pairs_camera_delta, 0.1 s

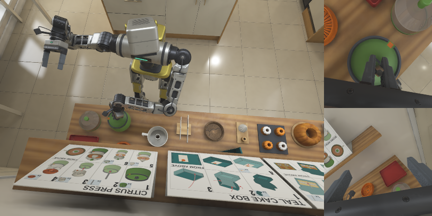R -537 -206 844, -21 98 2, -89 -20 41, 110. L -310 55 1120, -36 46 81, -47 -84 27, 11. Base. Camera 1222, 0 -32 -95

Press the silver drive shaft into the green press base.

R: position x=-1 y=+1 z=+0 rotation rx=+0.0 ry=+0.0 rz=+0.0 | L: position x=+0 y=+4 z=+12 rotation rx=+0.4 ry=+0.3 rz=-0.1 grip=-11 | base forward=+0 left=+0 turn_left=+0.0
